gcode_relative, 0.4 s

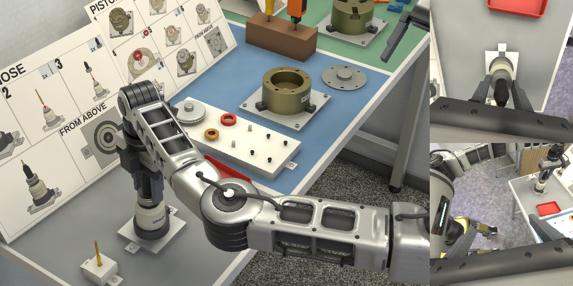R 276 -78 1197, 3 74 -67, 100 2 6, 110. L 590 286 962, 0 0 -100, -100 4 0, 42. Camera -112 851 1815, 53 -56 -64, -73 -68 -1

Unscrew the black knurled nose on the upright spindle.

T2 G91 G1 X0.1 Y-0.1 Z0.3 A0.0 B0.0 C49.9 S30.1
